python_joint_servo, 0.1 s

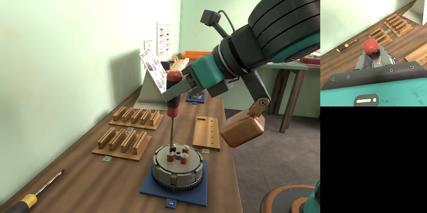R joints -46 -1 96 -51 65 -105, 639 372 241, 77 -21 -60, -26 -96 1, 33. Camera 532 744 371, 32 -86 -39, -93 -36 1
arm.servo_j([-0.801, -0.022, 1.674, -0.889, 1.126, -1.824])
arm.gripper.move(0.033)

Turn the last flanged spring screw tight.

arm.servo_j([-0.821, 0.029, 1.621, -0.920, 1.288, -1.693])
arm.gripper.move(0.000)
